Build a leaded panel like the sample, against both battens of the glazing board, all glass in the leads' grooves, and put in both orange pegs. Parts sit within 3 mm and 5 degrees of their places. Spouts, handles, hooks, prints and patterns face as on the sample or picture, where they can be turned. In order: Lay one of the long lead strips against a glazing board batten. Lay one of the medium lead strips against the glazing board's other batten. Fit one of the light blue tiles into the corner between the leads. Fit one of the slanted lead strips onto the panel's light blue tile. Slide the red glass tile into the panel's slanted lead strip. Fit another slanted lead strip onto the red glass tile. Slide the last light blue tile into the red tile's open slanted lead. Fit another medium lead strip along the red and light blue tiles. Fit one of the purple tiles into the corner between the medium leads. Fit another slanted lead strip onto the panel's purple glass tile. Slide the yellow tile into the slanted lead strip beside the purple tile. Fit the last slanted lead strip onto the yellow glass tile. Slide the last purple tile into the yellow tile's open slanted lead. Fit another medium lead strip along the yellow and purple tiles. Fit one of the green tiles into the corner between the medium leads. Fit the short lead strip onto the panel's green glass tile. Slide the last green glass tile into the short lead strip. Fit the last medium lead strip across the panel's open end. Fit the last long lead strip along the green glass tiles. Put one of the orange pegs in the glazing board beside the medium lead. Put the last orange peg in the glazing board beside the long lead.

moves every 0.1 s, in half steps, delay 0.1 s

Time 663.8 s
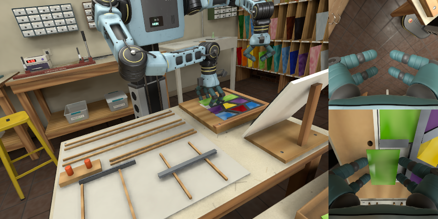C525 R538583431500600500542500409052t519466618i519534618m481534618r481466618e468524399 L605555470499600500406500535020t519518609i519482609m481482609r481518609e599477543

Ri500502501m500502501
R496502501496500497500t500498501r500499501
R496500501493500496500i500502501m500502501r500498501
R495496503485500493500t500498501i500501501m500501501
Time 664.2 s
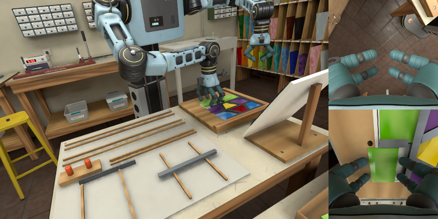C525 R538582431500600499542499409054t519465618i519536619m481536619r481465618e468524399 L605555470499600500406499535020t519518609i519482609m481482609r481518609e599477543

R496492501482500490500
R498492500480500490500t500497501i500499500m500499500r500498501
R502492492482500490500
R510494482t500498501r500499501
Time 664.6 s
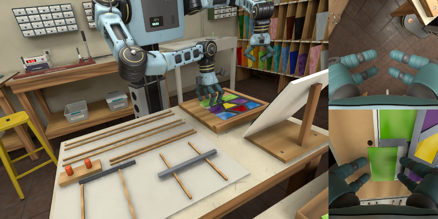C525 R538582431504600493541492409056t519464619i519537619m481537619r481464619e468524399 L605555470499600500406499535020t519518609i519482609m481482609r481518609e599477543

R518496473
R521498469
R518500471498500500500t500501500r500501500
R513500476t500502500
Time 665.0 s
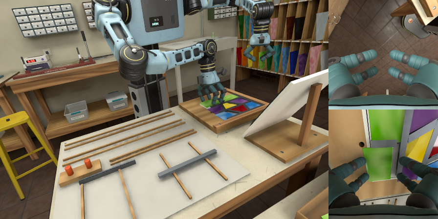C525 R540581427507599486541485410058t519462620i519536619m481536619r481463619e469523399 L605555470499600500406499535020t519518609i519482609m481482609r481518609e599477543

R508500481
R505500487r500502500
R499498494
R494496507t500502499r500501499
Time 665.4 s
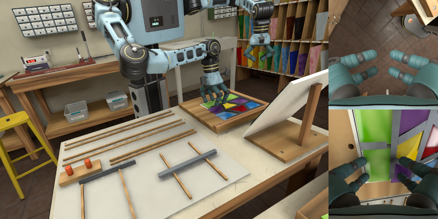C525 R542581424507599486541485410057t519463620i519536619m481536619r481463619e470523398 L605555470499600500406500535020t519518609i519482609m481482609r481518609e599477543

R491494516r500501499
R490486518
R491480514t500499500
R492482509i500500499m500500499r500499500
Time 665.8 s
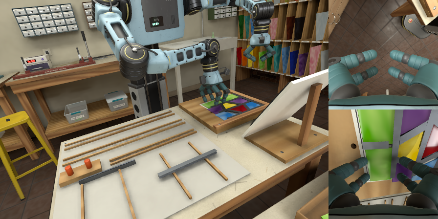C525 R542580425507599486541484410055t519465619i519536619m481536619r481464619e470523398 L605555470499600500406499535020t519518609i519482609m481482609r481518609e599477543

Ri500501500m500501500
hold
hold
hold
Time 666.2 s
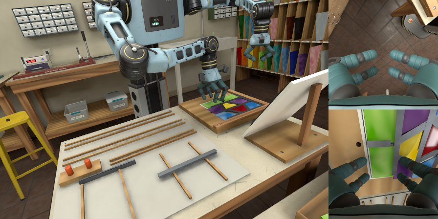C525 R541578426507599486541484410057t519464619i519536619m481536619r481464619e470523398 L605555470499600500406499535020t519518609i519482609m481482609r481518609e599477543

R495494497504500503500
R491486492509500504500
R486478487515502507500
R483472482521502508500
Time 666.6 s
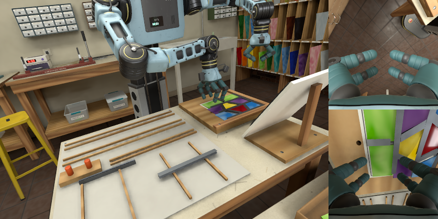C525 R540577426505599488541487410057t519464619i519537619m481537619r481464619e469522398 L605555470499600500406499535020t519518609i519482609m481482609r481518609e599477543

R483474484519502508500
R486478487517502508500e493488484
R489486492
hold
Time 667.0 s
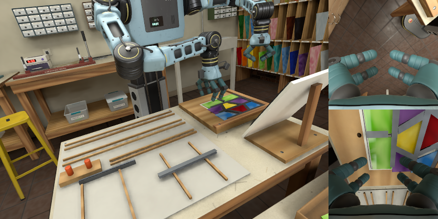C525 R538573424501600498541498409057t519464619i519537619m481537619r481464619e467521395 L605555470499600500406499535020t519518609i519482609m481482609r481518609e599477543

R496496499
hold
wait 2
Rt500495504i500504504m500504504r500496504
Rt500486510i500514509m500514509r500486510
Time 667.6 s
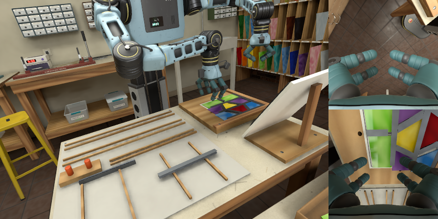C525 R538572423500600500540500409057t519464619i519537619m481537619r481463619e467520394 L605555470499600500406499535020t519518609i519482609m481482609r481518609e599477543

Rt500480511i500519511m500519511r500481512
Rt500476508i500521509m500521509r500479510
Ri500516505m500516505r500484505
Ri500512501m500512501r500488501
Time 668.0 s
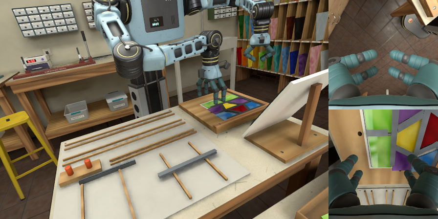C525 R538572423500600500540500409102t519439631i519557631m481557631r481443631e467520394 L605555470499600500406499535020t519518609i519482609m481482609r481518609e599477543

Rm500506500
hold
R495500497t500506500i500494500m500494500r500506500
R486498489t500512500i500488500m500488500r500512500
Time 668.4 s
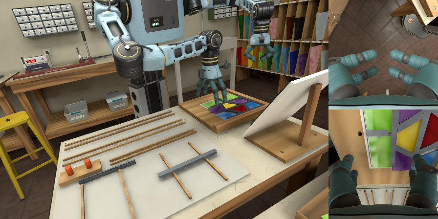C525 R538572423500600500540500409112t519434631i519566631m481566631r481434631e467520394 L605555470499600500406499535020t519518609i519482609m481482609r481518609e599477543

R470498476i500488500
R448496453t500511499i500489499m500489499r500510499
R426496432t500511500i500489500m500489500r500510500
R402496409t500511500i500488500m500489500r500511500
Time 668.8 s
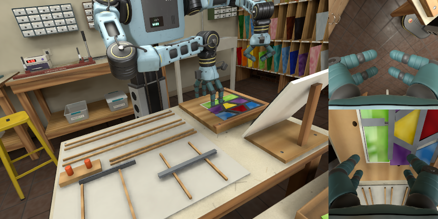C525 R533572419500600500540500409088t519448631i519552631m481552631r481447631e463520392 L605555470499600500406499535020t519518609i519482609m481482609r481518609e599477543

R383496392t500512500i500488500m500488500r500512500
R373496380t500511500i500488500m500489500r500511500
R368496377t500512500i500488500m500489500r500511500e356444475
R366498375t500512500i500488500m500488500r500511500e360434484
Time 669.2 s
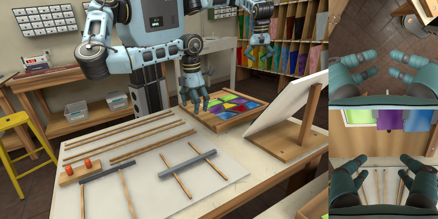C525 R515571402501600500540500409060t519463631i519539631m481539631r481460631e443516386 L605555470499600500406499535020t519518609i519482609m481482609r481518609e599477543

R366500375500500502500t500512500i500488500m500488500r500512500
R366504375t500512500i500488500m500488500r500512500
R366506375t500511500i500488500m500488500r500513500
R366508375t500506500i500495500m500489500r500512500
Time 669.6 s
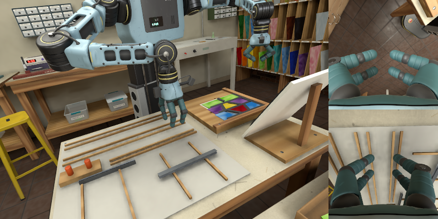C525 R494572382501600500541500409032t519477631i519525631m481526631r481473632e421506385 L605555470499600500406499535020t519518609i519482609m481482609r481518609e599477543

R366510375t500504500i500495500m500494500r500506500
R368512377t500502499m500498499r500502499
R369514379t500506499i500492498m500494498r500506498
R380514390t500501500i500497500m500498500r500502500
